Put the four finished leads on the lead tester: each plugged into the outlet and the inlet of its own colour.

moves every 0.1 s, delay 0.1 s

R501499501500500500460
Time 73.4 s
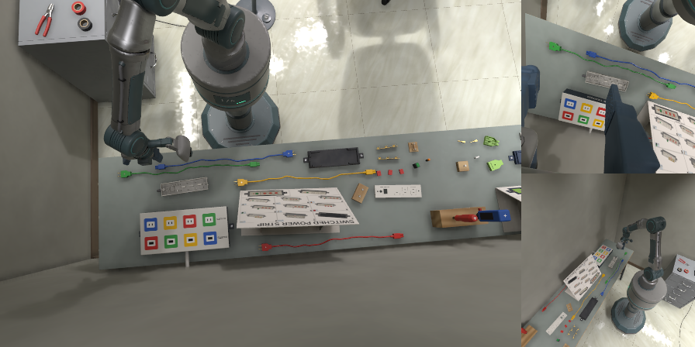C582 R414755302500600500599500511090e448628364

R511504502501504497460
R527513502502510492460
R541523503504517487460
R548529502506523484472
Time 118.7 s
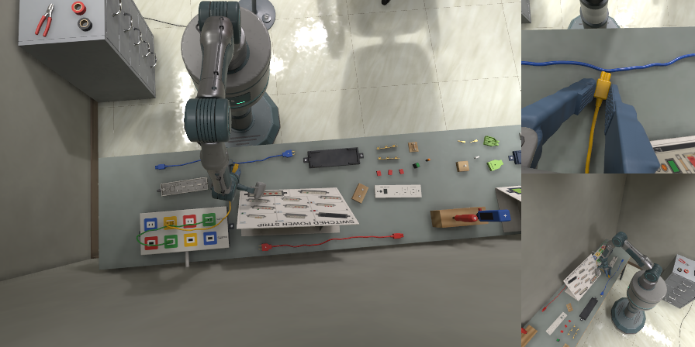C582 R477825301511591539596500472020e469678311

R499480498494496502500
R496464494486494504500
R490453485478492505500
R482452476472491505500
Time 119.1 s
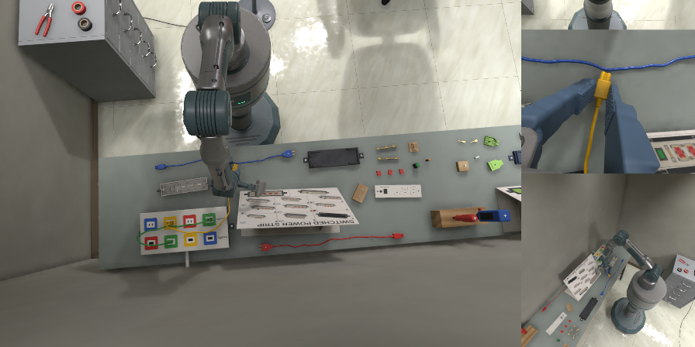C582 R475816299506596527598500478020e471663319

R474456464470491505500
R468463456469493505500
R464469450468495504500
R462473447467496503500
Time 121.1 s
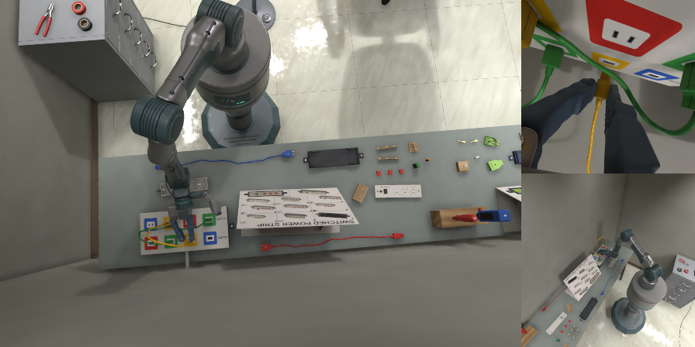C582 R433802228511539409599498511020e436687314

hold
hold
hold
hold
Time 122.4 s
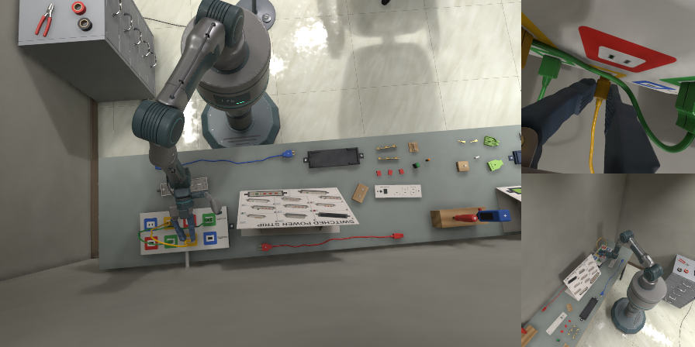C582 R433806228512537408599499512020e435692313

hold
hold
hold
R501503501
R501498500
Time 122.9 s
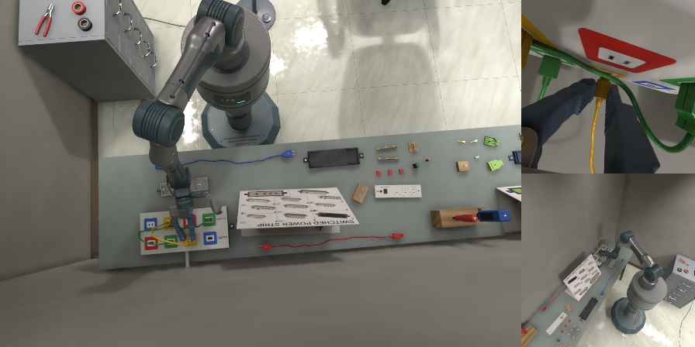C582 R433806228512537408599499512020e435692313

R501492501
R500487502
R500489508
R500496513
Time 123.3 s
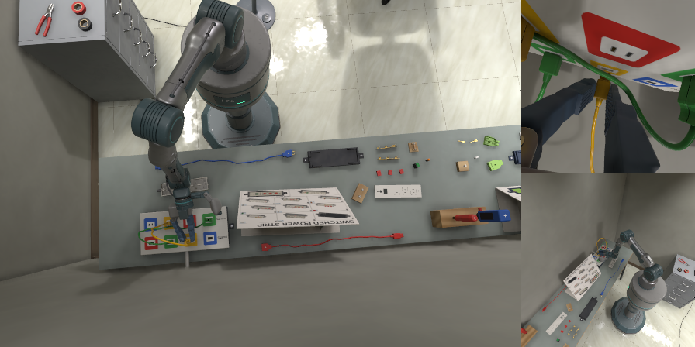C582 R433804228511539409599499512020e435688314

R500501516
R500502515
R500503510
R501502502
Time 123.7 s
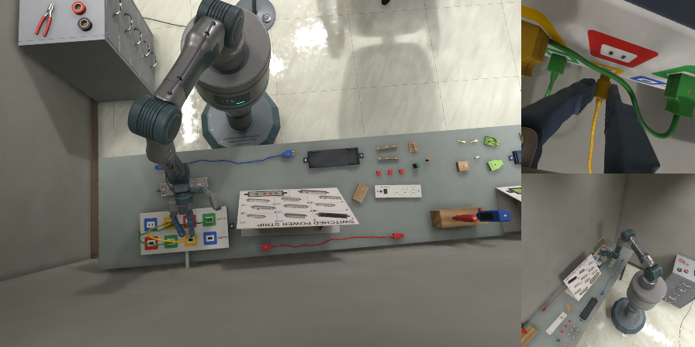C582 R433805234511539409599499512020e433688315

R501500493
R502498487
R503498480
R504498475
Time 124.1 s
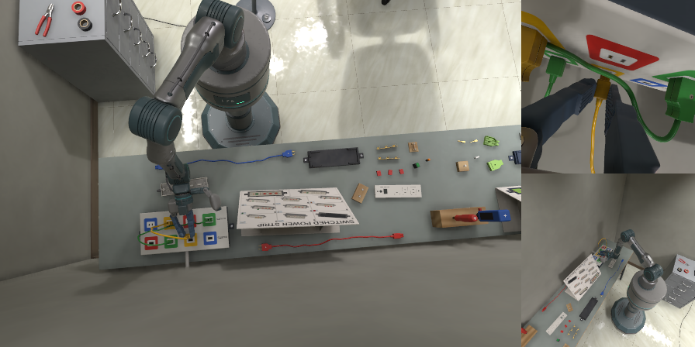C582 R433805230511539409599499512020e435689314

R504499475
R502498482
R500498497
R500497511
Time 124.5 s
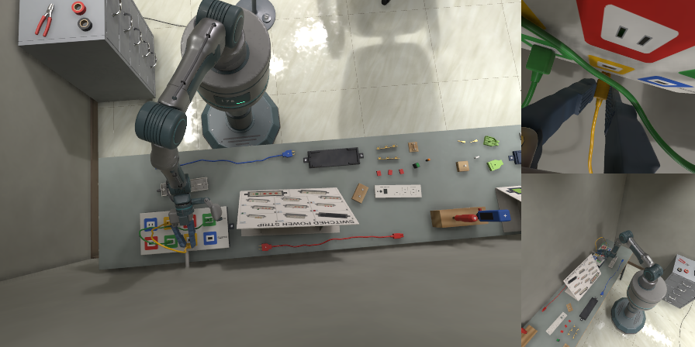C582 R434805221511539409599499512020e437691312

R499498519
R499498519
R500499513
hold
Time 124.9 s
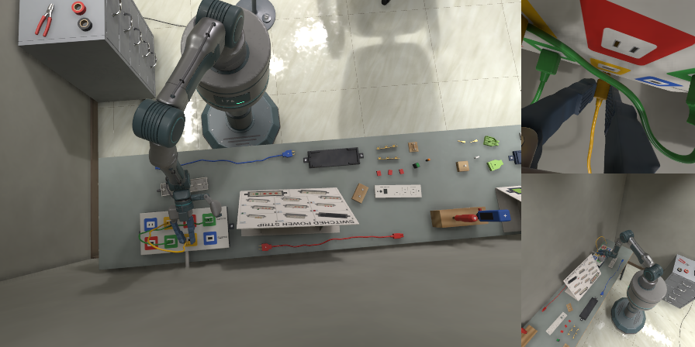C582 R433805228511539408599499512020e435689313

R501499501
hold
hold
hold
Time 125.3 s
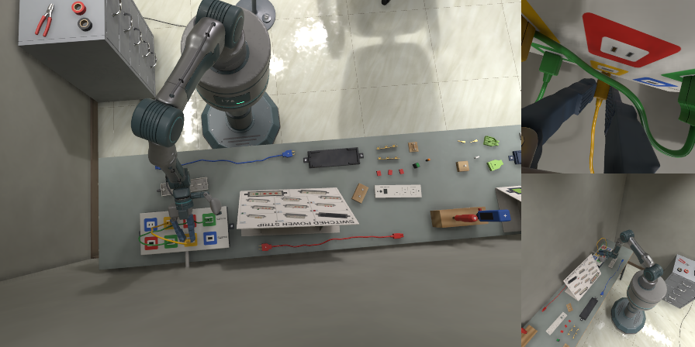C582 R433805228511539409599499512020e435690313

R501500502
R501502502
R501506502
R501508501
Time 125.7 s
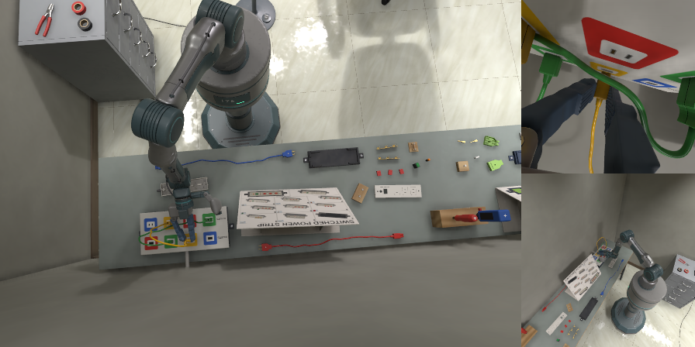C582 R433806228511539409599499512020e435691313

R501507502501501500500
hold
hold
R501507501502500500500
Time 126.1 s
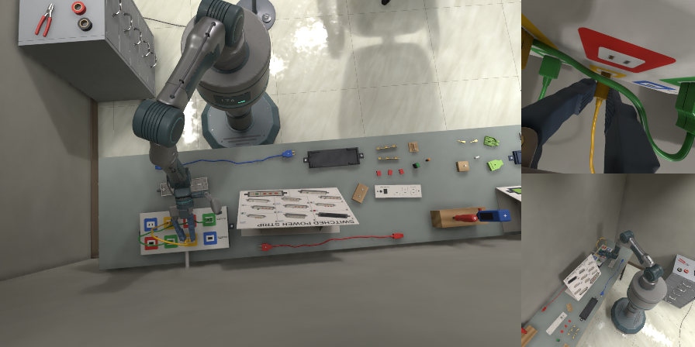C582 R433806228511538408599499512020e435692313

hold
hold
R501500501
R501494501
R501493501
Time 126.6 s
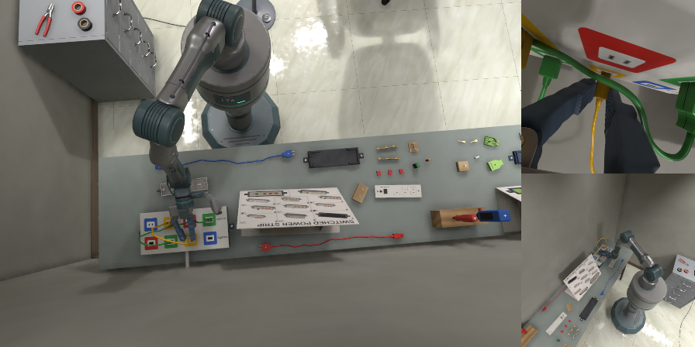C582 R433806228511539408599499512020e435690313

R501493502
hold
hold
hold
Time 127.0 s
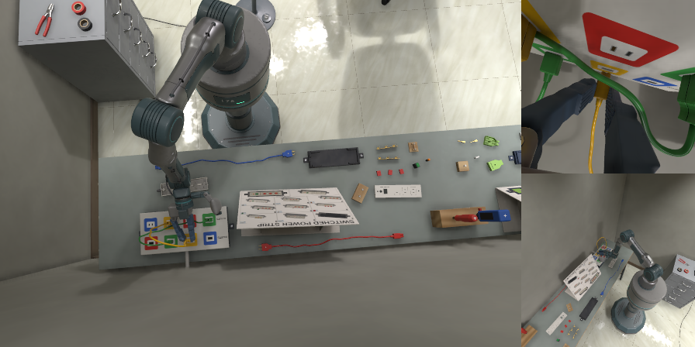C582 R433805228511539409599499512020e435689313

hold
hold
R502498502
hold
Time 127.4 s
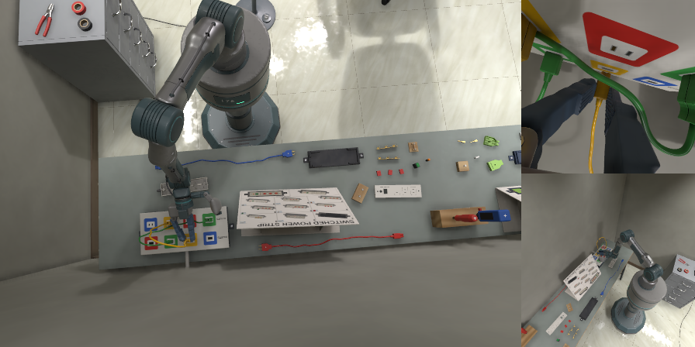C582 R433805229511539409599499512020e435689313

hold
R501498501
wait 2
R500500501
R500502500500501500500
hold
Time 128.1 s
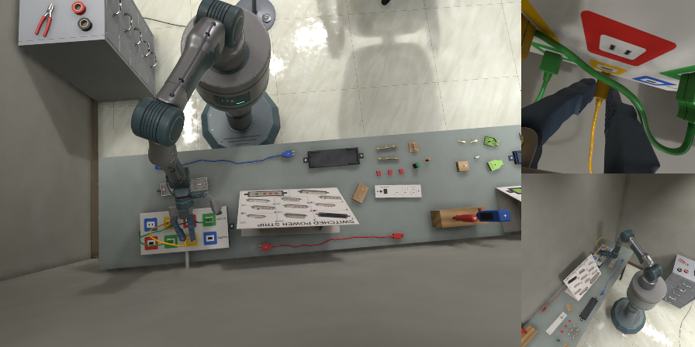C582 R433805229511539409599499512020e435689313

R501500501
hold
hold
hold
hold
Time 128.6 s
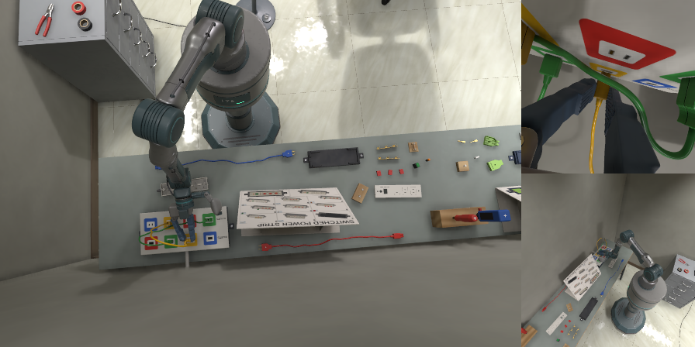C582 R433806228510539409599499511020e435690313

R501499501
R501500501
R501502501
R501502501
R501502501
R501503501
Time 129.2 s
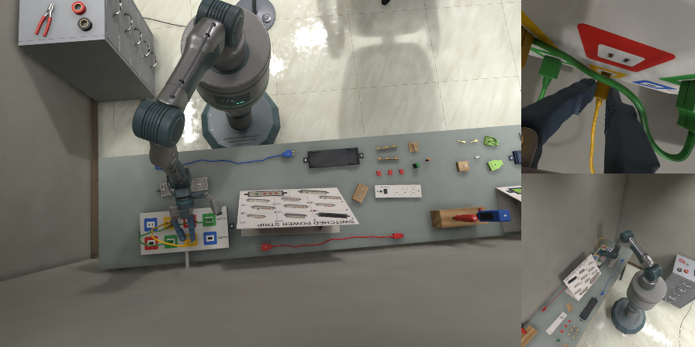C582 R433806228510539408599499511020e435691313

hold
R501502501
hold
R501502500
R500502501
R500501502
R501501502
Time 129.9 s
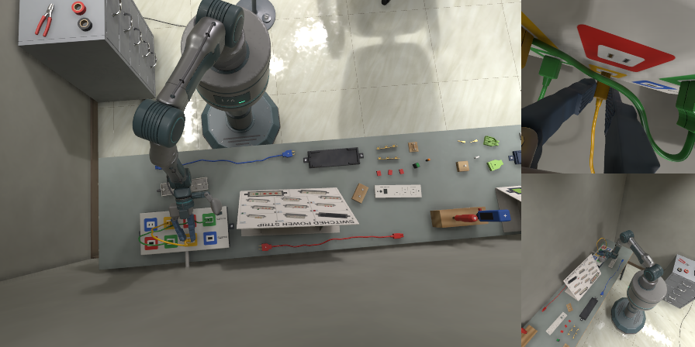C582 R433806228511539408599499511020e435691313

R502501502
hold
R502502501
R502501501
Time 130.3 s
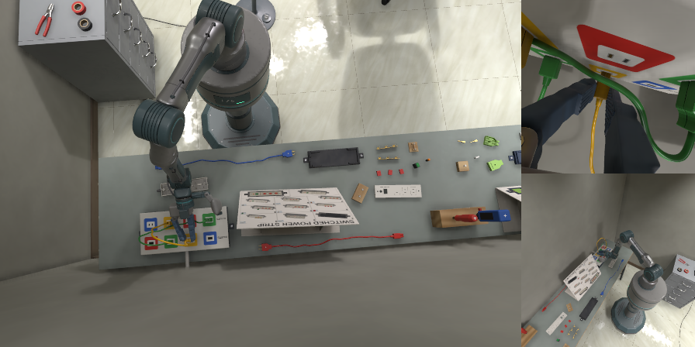C582 R433806228510539408599499511020e435691313

R503501501
R502502500
R502502499
R501501500
R500502500
R500502500
R499502500
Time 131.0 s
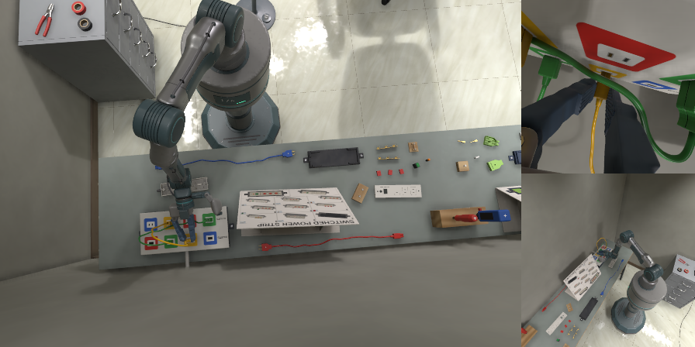C582 R433806228511539408599499511020e435691313

R499501501
R498501502
R499502503
R499501504
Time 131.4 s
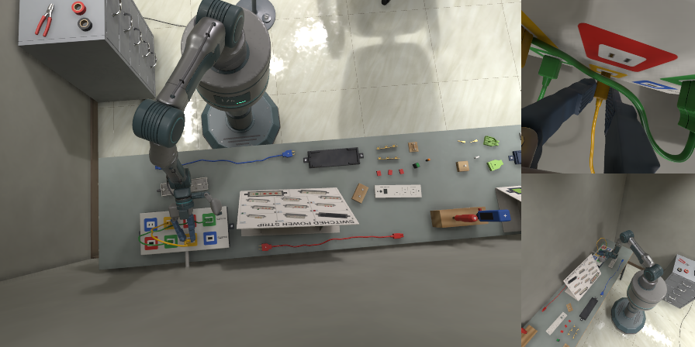C582 R433806228511539408599499511020e435691313

R500501504
R501502505
R502502505
hold
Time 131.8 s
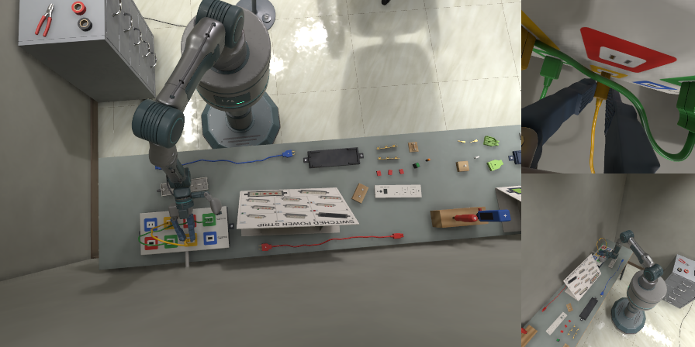C582 R433806229511538408599499511020e435691313

R501501501
hold
R500501501501499500500
R500501502
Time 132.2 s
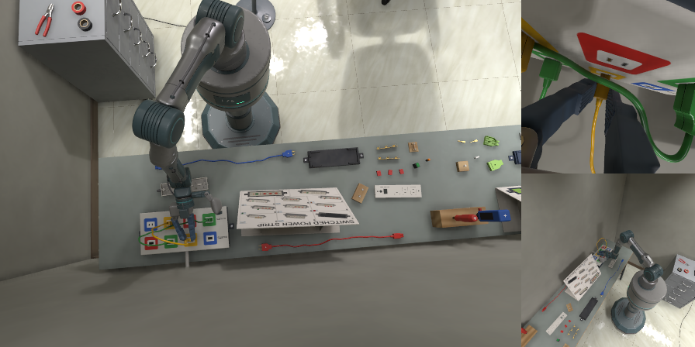C582 R433807229511539409599499511020e435691313

hold
R501502501
R501503501
R501503501500500500500
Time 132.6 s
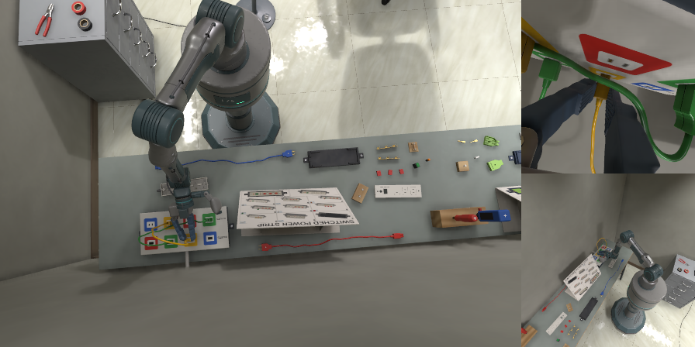C582 R433807229512539409599499512020e435691313

hold
R501503502
R501504501500500500500
hold
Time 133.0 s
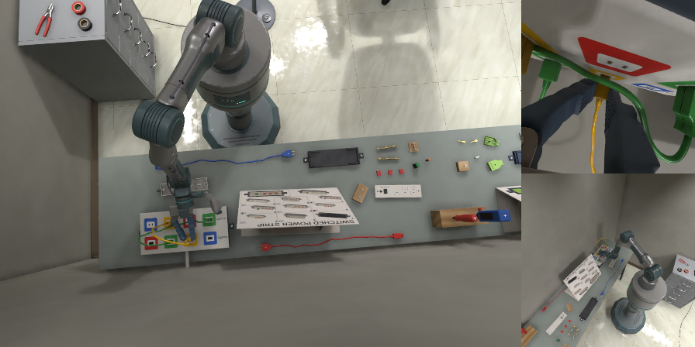C582 R433807229511538408599499512020e435692313

R501504502
R501502501501501500500
hold
R501502501500502500500
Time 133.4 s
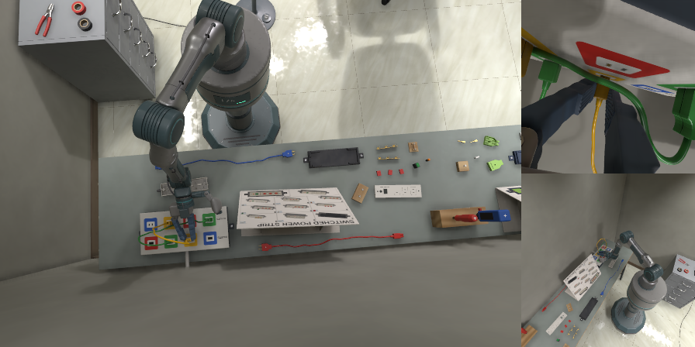C582 R433808229510538408599499511020e435692312

R501501501
hold
R501498501500500500500
hold
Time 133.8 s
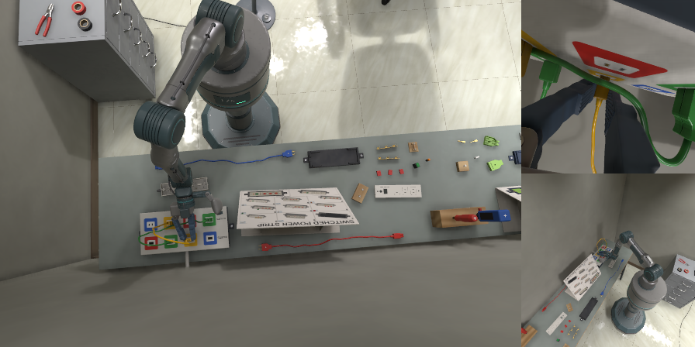C582 R433808229510538408600499510020e435692312

hold
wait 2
R501504501
R501509501
R501515501
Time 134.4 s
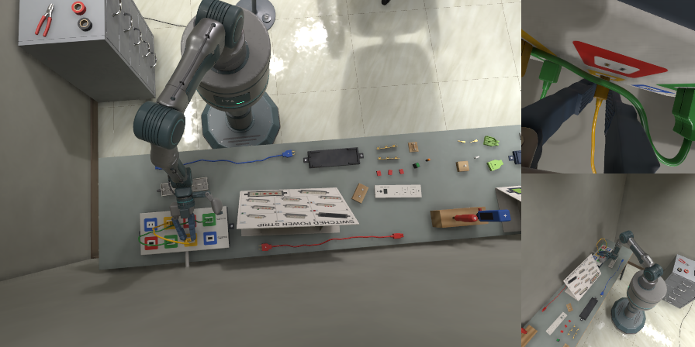C582 R433808229510537408599499510020e435693312

R501519501
R501522501
R501524501
R501520501
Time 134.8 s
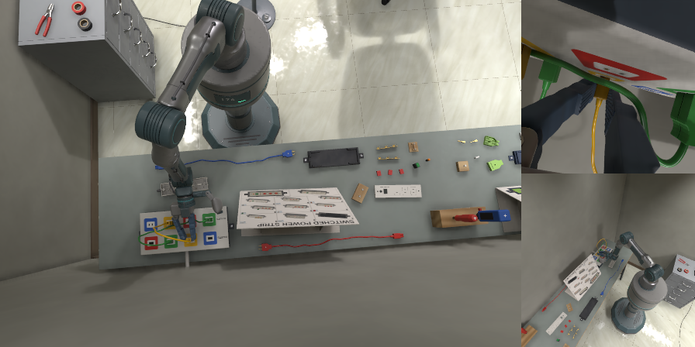C582 R433808229510534406599501511020e435696312

R501514501
R501508501
R500502502
R500498502
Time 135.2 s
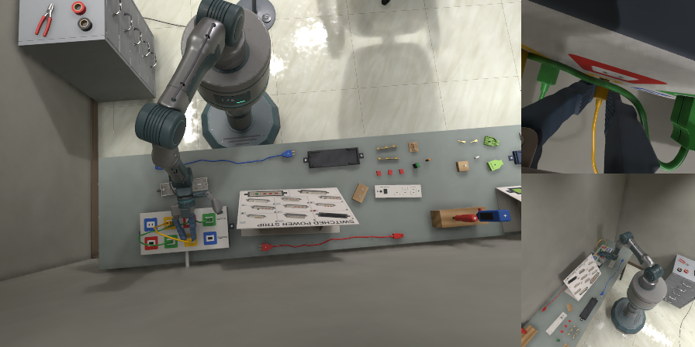C582 R433809228510537407599500511020e435694312

hold
hold
hold
hold
